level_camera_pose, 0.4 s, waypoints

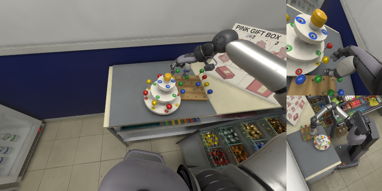R 172 354 362, -3 100 -6, -84 1 54, 33, tips 13 17 105, 20 62 105, 6 62 105, -8 34 55. Base. Head 9 56. Camera 511, 0 83 55, 100 0 0
R543588341497600494416501554033t500500500i500500500m500500500r500500500 B500500500 E500500

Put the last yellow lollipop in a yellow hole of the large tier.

R584598339500600499448500585033t500501500
